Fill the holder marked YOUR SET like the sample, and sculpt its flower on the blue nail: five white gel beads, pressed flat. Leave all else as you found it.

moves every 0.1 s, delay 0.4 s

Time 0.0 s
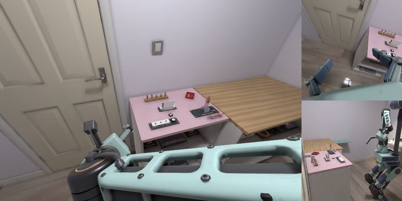C535 R469595315472566570570464561138e562508243

hold
Re501500504
Re503500511
Re504500516
Re504500518
Re504500518
Re504501517
Re504502518
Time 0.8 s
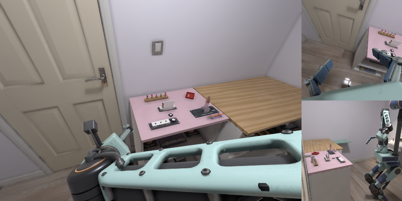C535 R469595315472566570570464561138e563508245

Re503502518
Re503502519
Re503502520
Re503503520
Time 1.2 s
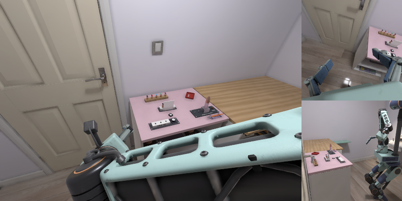C535 R469595315472566570570464561138e565509253

Re502504521
Re502504522
Re501505523
Re501506525
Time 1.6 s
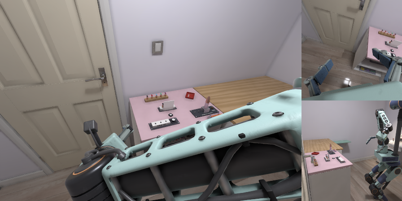C535 R469595315472566570570464561138e567510262

Re501507526
R501501502499501500460e501507524
R506503513496506503460e504505511
R511505525492511506460e509504502
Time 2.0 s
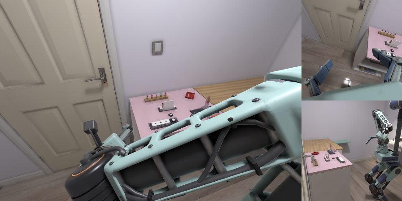C535 R469595315472566570570464561138e567511271

R516507536488516508460e510504501
R519509543486519509460e507503502
R520509546486522508460e502501502
R521509546487523508460e495500503
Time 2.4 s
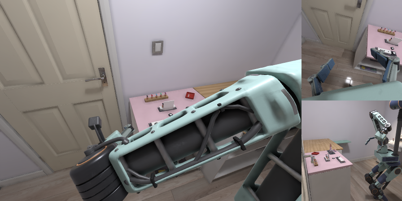C535 R470596319474568569575469558124e568514280

R520509545488523508460e490498504
R521509546489524507465e484497507
R520509546490524506500e481499512
R520509546491525505500e481503520
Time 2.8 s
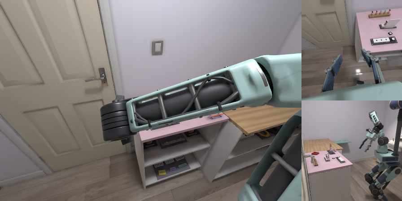C535 R478600338485579559592490537067e571515281

R521509546492526504500e487511532
R520509545493526503500e491517538
R521510546493527503500
R520509545495526502500
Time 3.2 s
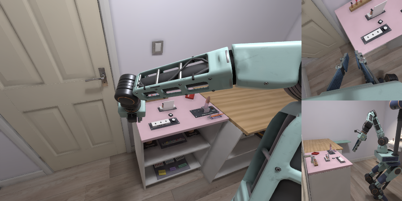C535 R488604359496587548600504501025e565515285

R520509545496527500500
R518508544496526500500
R514507534498520500500e493531534
R510504522500513499500e505535532
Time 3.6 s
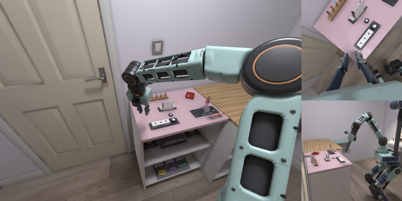C535 R497608379509593536592506461025e560522301

R507503517500510499500e510543533
R506503516500509499500e512558537
R507503512500507499500e511562533
R505501506501504500500e507539518
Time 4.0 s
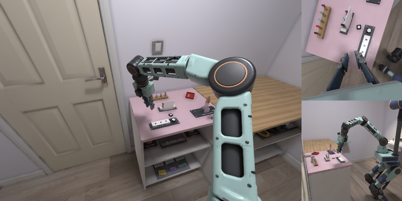C535 R504611395520595526574503432025e555534317

Re502513506
hold
hold
hold
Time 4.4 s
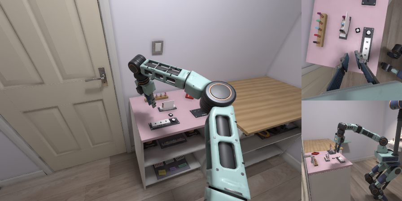C535 R507613401523595522565502424025e559557332

hold
R500499500e499495498
Re499494498
hold
hold
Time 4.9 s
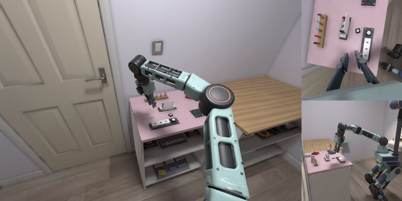C535 R507613401523594523565502424025e560561333

hold
hold
R501500500
R502500500500501500500 B500500502
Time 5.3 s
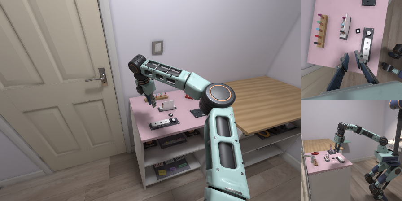C535 R507612401523594523565503424025e560559333

R504500500 B501500504
R506500500500501500500 B502499507
R509500500500502500500 B502499508
R510500500500502500500 B502499510
R512500500500502500500 B502499512
R513500500500503500500 B503499513
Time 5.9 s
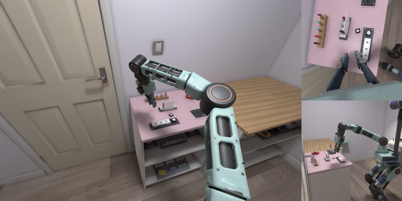C535 R508612401524594523564503423025e561559333

R515499499500503500500 B503499515
R516500499500503499500 B504499516
R517500499500504500500 B504499518
R519500499500504500500 B504498519
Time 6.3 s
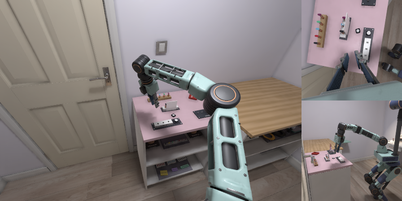C535 R512613401524594522562503422025e564559332

R520499498500504500500 B504498520
R521500498500504500500 B505498521
R521501498499504500500e512502496 B505498522
R522500497499505500500e513502495 B505498523
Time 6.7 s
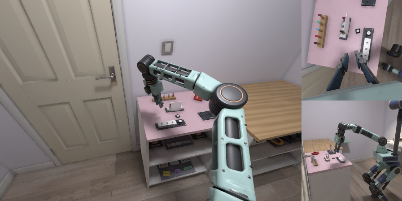C535 R519612401525594521558503418025e568558330

R523500496500505500500e514500494 B505499523
R522500496500505500500e514499493 B505499523
R522500496500505500500e513499493 B505498524
R523500495500505500500e513499492 B505498524
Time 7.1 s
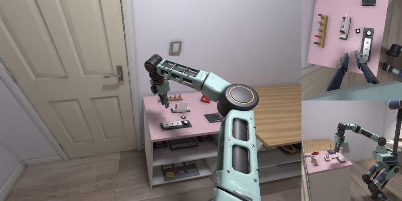C535 R527612400526594520554503416025e573558328

R523500495500504499500e513499491 B505498524
R522500495500504499500e513500492 B505498523
R522500494500505500500 B505498523
R521500494499505500500 B505498522
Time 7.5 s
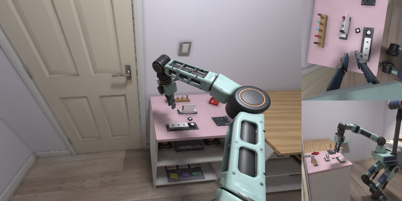C535 R538613398528595517546503411025e580558324

R520500494499504500500 B505498521
R519500494500504500500 B504498521
R518500494500504500500 B504499520
R517500494500504500500 B504499518
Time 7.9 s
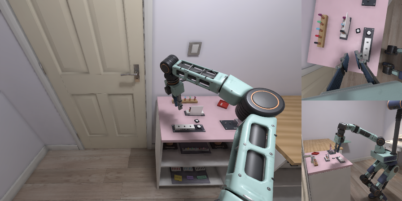C535 R548612396529594516540503408025e586558320

R516500495500503500500 B504499516
R514500494500503500500 B503498515
R512500495500503500500 B503499514
R511500496500502500500 B503499513
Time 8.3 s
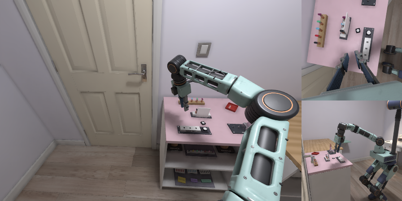C535 R557612393530594513534502406025e591557317

R509500496500502500500e505502497 B502499511
R507500496e504503498 B502499508
R505500497500501500500 B501500506
R504500499 B501500505
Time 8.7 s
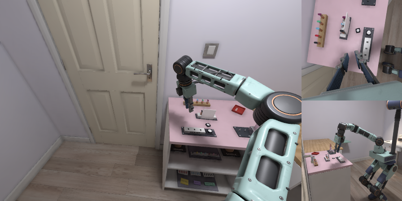C535 R563612391530594512530503405025e594556313

R503499499500501500500
hold
hold
hold
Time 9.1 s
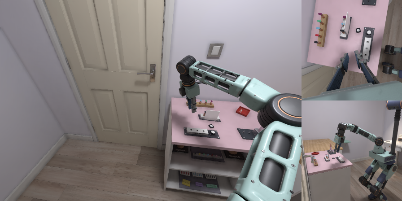C535 R566612389531594511527503404025e597557311

R509501509503505501500e499492495
R520502519507512503500e500492494
R530502527510517505500
R534503531511519506500
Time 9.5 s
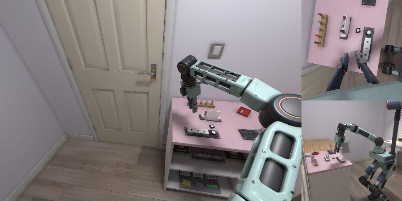C535 R567612389531594511527503404025e597557311

R535503532512520506500
R533502531511519506500
R528502526509516505500
R522502521508513504500
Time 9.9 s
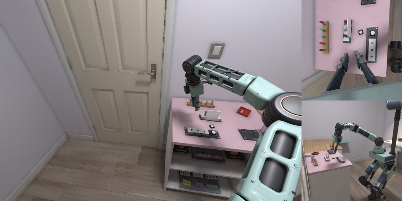C535 R575613396529595515511512401025e597555310

R515501515506509503500
R509501509504505502500
R504500504
R502499501501501500500
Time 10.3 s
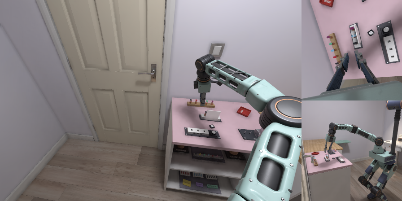C535 R589614409525595521481526405025e598559312

hold
hold
hold
hold
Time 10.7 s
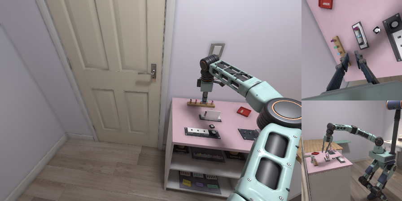C535 R593614414524594524472531409025e598561313

hold
R501501504503505502500
R503502509506512505500
R505502513508517508500
R505502516510521510500
R505502516510523511500e502509503
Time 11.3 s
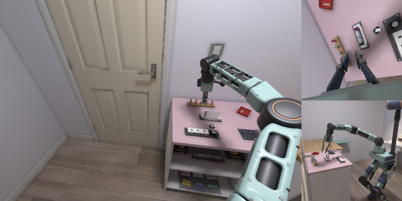C535 R594614414524594525471531409025e598561312

R506503516510523511500e503511503
R506503517510522511500
R506502517510522512500
R506502516509522513500
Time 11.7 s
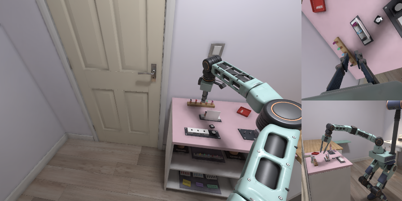C535 R595615419520593530447536423025e599563313

R506502516509522513500
R505503517509522513500
R505503516509521513500e500501501
R505504515508520513500e500501501
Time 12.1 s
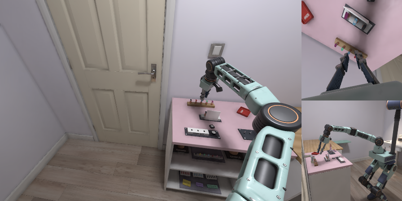C535 R598616427515591537419533452025e599567315

R506505514507518513500e500505503
R504510512506515511500
R504513509505512508500
R502513505503507505500e503503498
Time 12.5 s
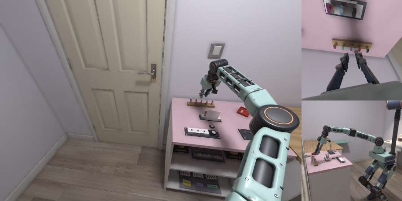C535 R600617434510589545403518486025e599569316

R501510502501502502500e500497500
R500504501
hold
R500501500500500500500
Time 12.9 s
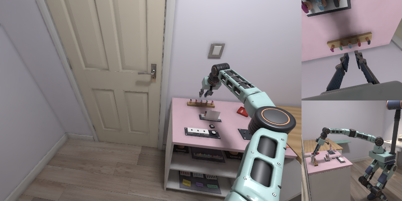C535 R602621439507586551401502511025e599572317

hold
hold
hold
hold
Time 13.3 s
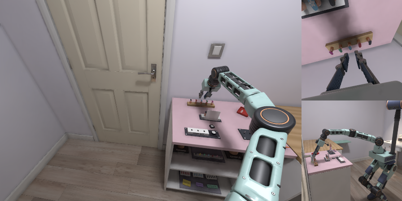C535 R603624440507586551401500513025e599572317

hold
hold
hold
R501501500
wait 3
R500509500
R500518499
R500522499e502500499
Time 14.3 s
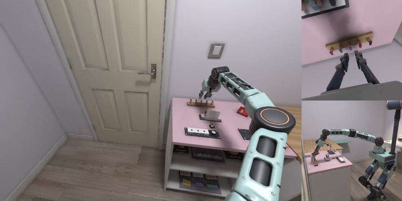C535 R603624440507586551401500513025e599572317

R500519500
R500515500
R500511499
R500505499
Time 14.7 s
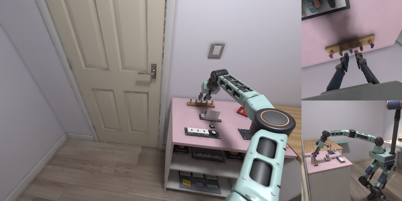C535 R603629440507586551401500513025e600574316

hold
hold
R500500500500500500481
hold
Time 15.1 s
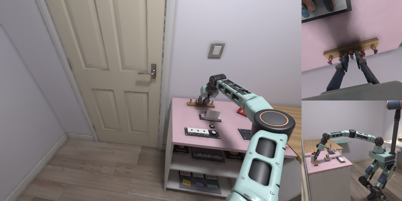C535 R603635440507586551401500513025e601574316

hold
hold
hold
hold
